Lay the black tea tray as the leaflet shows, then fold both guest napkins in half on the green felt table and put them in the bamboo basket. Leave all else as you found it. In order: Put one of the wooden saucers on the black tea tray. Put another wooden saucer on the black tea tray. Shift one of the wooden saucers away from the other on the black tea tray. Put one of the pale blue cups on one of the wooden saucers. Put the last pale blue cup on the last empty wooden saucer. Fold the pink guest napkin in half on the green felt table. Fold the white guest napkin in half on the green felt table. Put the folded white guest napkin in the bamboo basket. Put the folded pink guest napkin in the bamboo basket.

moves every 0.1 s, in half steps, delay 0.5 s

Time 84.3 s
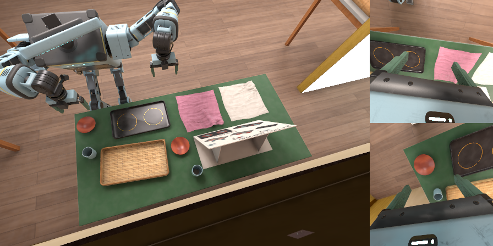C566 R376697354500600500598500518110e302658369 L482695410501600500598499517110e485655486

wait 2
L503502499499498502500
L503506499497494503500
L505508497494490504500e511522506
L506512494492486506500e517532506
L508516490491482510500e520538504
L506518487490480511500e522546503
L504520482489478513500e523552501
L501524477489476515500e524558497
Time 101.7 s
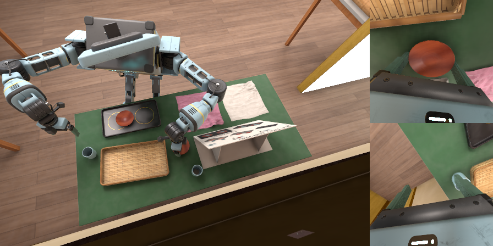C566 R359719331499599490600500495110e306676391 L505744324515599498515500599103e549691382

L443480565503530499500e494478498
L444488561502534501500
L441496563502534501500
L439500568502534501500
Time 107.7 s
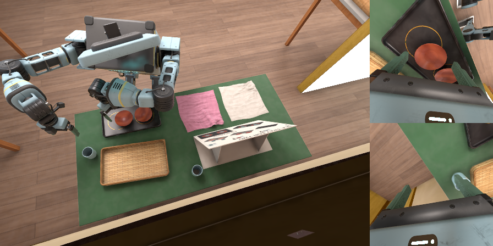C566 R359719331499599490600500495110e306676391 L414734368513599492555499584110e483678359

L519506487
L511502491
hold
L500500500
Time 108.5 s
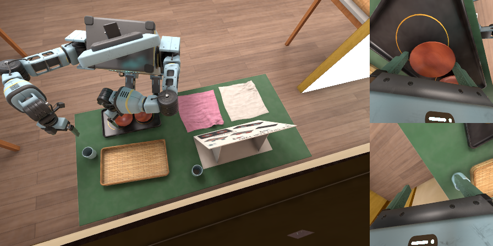C566 R359719331499599490600500495110e306676391 L420745364513599492555499584110e489683358

hold
hold
L498480499
L492462499e492474504
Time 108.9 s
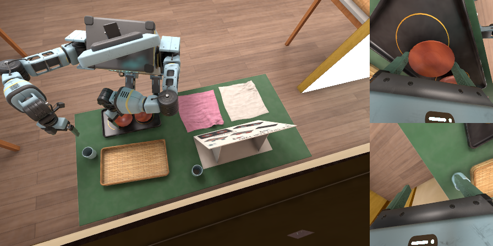C566 R359719331499599490600500495110e306676391 L420745364513599492555499583103e489683358

L474460496e475474506
L459468491e460482506
L459478491
L469486492
L481492494
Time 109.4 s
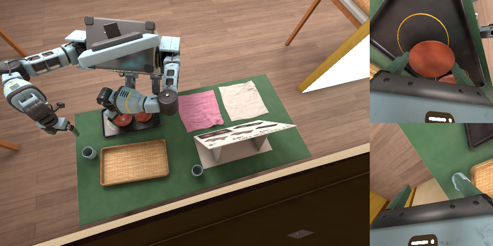C566 R359719331499599490600500495110e306676391 L419741364512599492555500584103e488681358

L489496496
hold
hold
hold
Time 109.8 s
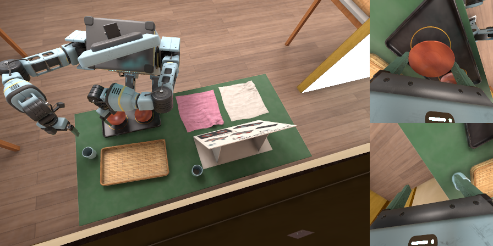C566 R359719331499599490600500495110e306676391 L411735362513599493555499584103e481678359

L501520503
L501538503
L499540502
L499530502
L499524502
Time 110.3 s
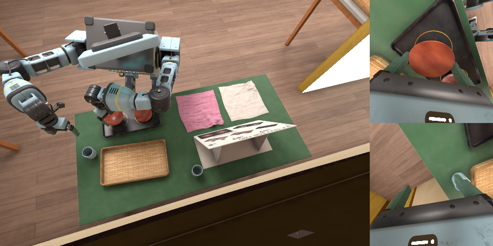C566 R359719331499599490600500495110e306676391 L410735361513599492555500583103e479678360

L500520500500500500510
L500512500
hold
hold
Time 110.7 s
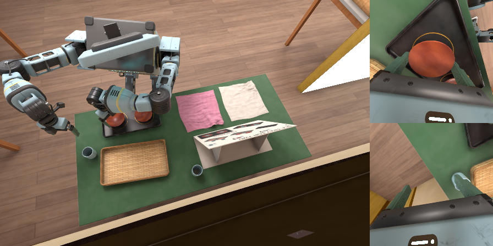C566 R359719331499599490600500495110e306676391 L410742362513599492555499583103e479682359

hold
hold
R470500501500504500500 L487484506
R438500503500510500500e471502530 L479466514500500500478
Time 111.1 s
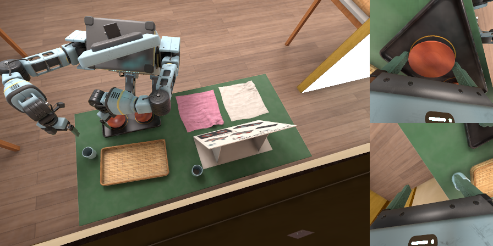C566 R359719331499599490600500495110e306676391 L410745362513599492555499583110e479684358

R427500505500512500500 L487442508498498499500e491464510
R437500505500510500500 L510426495499496497500e508456509
R465500503500506500500 L540426473499494496500e534456507
R489500501 L565438456498492493500
L579452446496490492500
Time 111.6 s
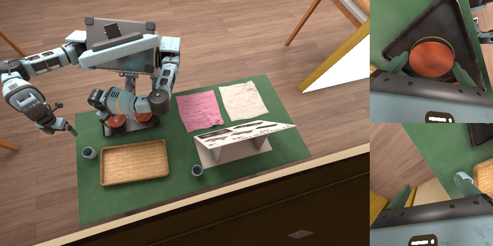C566 R352719331499599490600500492110e303677394 L407742363513599492555500583103e476682359

L587466442497490491500e566462511
L589480441497490489500e565462515
L589486441497488489500
L592494440497486489500
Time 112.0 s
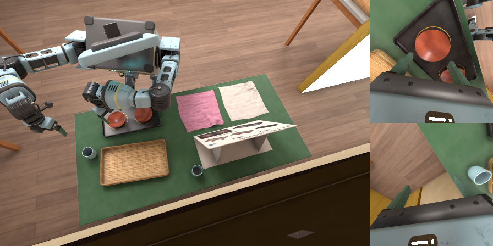C566 R344719331499599490599500487110e299677398 L417725357517598491550499586088e483673361

L592498440495486490500
L591500442495488490500
L589500441497490491500e547498511
L590500439497488489500e539498511
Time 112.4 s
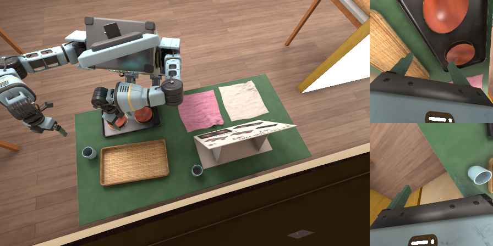C566 R344719331499599490599500487110e299677398 L437721344525596491543497590088e497667363

L589498441496488488500
L591498442495488490500
L592498440497488491500
L592498440497488491500
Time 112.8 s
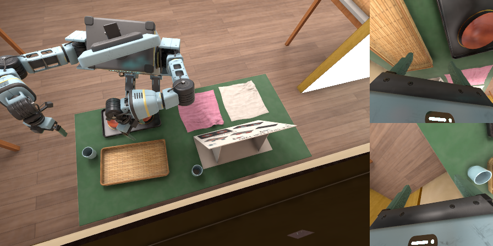C566 R344719331499599490599500487110e299677398 L454721333531595491535497594088e509668365

L589498441495490490500e519502506
L589500441496490488500e511502504
L589500441496488488500e506506500
L589504441497486491500
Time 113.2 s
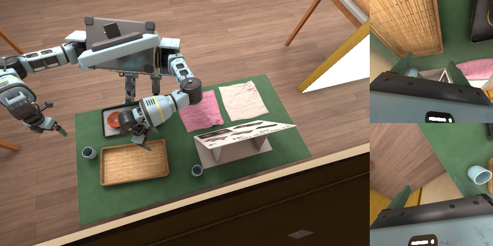C566 R344719331499599490599500487110e299677398 L475721320539592493526497597088e517670366

L589506441497488491500
L587512442495490490500
L581516445495490490500
L568516455496492492500
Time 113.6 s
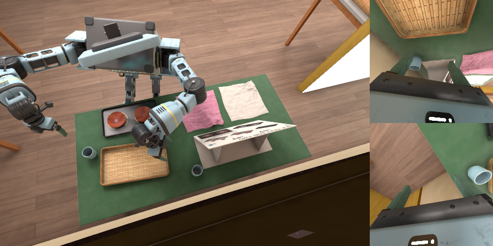C566 R344718331499599490599500487110e299677398 L494721307547588494517497599088e520671367

L549512466497496495500
L528508480499498496500
L515506488499498497500
hold
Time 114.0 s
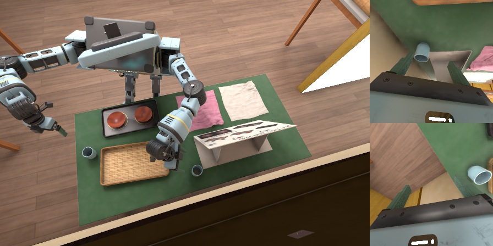C566 R344719331499599490599500487110e299677398 L514723295554584497508499600088e519676365

hold
hold
L500500500
L503504499e499496502
